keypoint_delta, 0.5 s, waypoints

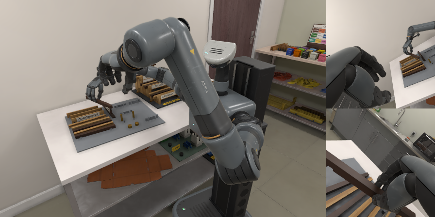R -418 556 1154, -8 98 -20, -56 -21 -80, 12, tips 17 33 124, 25 61 124, 6 61 124, -14 60 121. L -123 220 549, -21 92 34, 62 39 -68, 29, tips 17 -24 123, 26 -70 125, 6 -70 124, -15 -70 121. Base. Camera 728, -1 48 88, 100 3 0

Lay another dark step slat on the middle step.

R501501500492497492505502510t501520493i499488496m500495498r500496498 L500500500497498503502502497t500500500i500501500r500500500 B464501452
